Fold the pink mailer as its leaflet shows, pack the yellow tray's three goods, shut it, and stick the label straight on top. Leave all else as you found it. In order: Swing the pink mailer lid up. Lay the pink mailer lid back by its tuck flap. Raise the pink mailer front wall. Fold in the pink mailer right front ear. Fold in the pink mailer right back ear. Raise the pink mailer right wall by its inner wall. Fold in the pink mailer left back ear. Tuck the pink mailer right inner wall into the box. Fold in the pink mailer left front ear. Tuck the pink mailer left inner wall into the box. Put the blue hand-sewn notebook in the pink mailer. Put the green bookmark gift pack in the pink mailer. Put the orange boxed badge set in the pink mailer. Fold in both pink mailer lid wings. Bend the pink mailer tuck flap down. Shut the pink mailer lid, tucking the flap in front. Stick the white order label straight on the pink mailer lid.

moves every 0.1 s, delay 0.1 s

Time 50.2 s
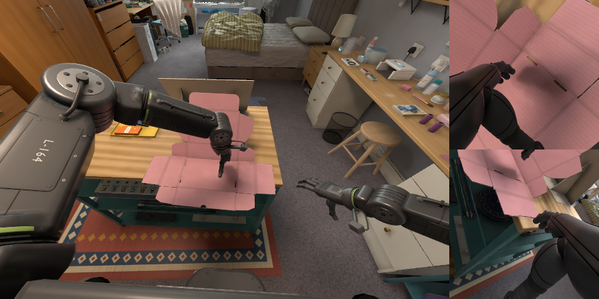C549 R578636305497600504440495580080t513469589i518610590m503611590r490611588l474605569e631556233 L501630333489587451481450415081t513531589i518390590m504389591r489389588l474395570e438542311

hold
L499499499
hold
R498499498
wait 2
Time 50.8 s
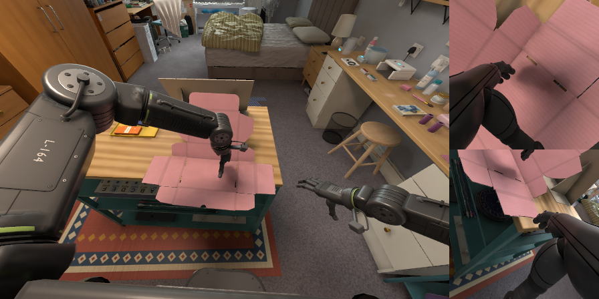C549 R578636305497600504440495580080t513469589i518610590m503611590r490611588l474605569e631556233 L501630333489587451481450415081t513531589i518390590m504389591r489389588l474395570e439543311

hold
B500501500
B498509498
R498499499 B495524495
B491539492
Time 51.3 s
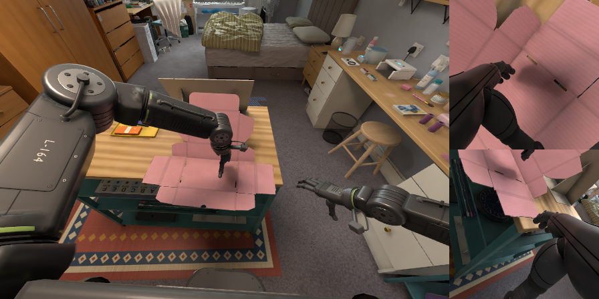C549 R577637305497600504440495580080t513469589i518610590m503611590r490611588l474605569e630556233 L500630333489587451481450416081t513531589i518390590m504389591r489389588l474395570e437543311

B489547491
B490547491
B492540493
B494527495
